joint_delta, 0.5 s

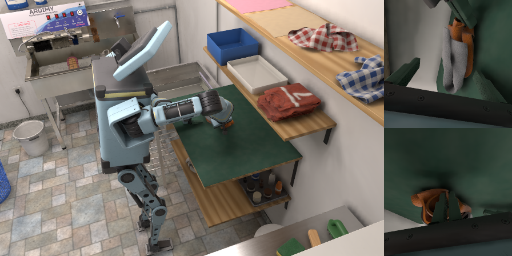R joints 113 12 -141 88 -46 14 126, 504 -19 913, 17 50 -85, -98 -3 -21, 5. L joints 35 26 -74 122 -42 -83 -13, 425 76 961, 97 0 -23, -23 -2 -97, 108. Torso joints 509. Base. Camera -31 -1358 2092, 20 75 -64, 95 -30 -5

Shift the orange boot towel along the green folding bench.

R451609598536511520422499 B500500500
